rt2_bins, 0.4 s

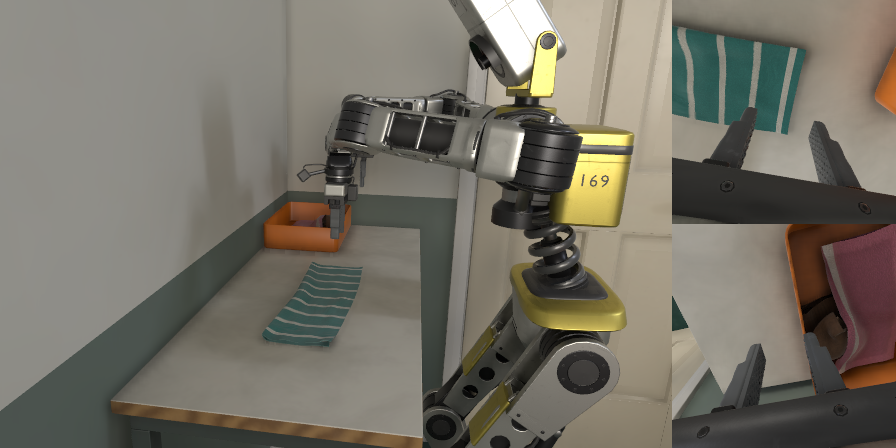R 412 -386 976, 0 0 -100, 100 4 0, 39. L 412 -156 899, 0 3 -100, 0 -100 -3, 52. Base. Camera 207 968 1227, 18 -95 -26, -98 -19 2

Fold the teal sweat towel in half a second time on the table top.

0 128 128 128 128 128 128 165 128 131 80 128 128 128 135 128 128 128
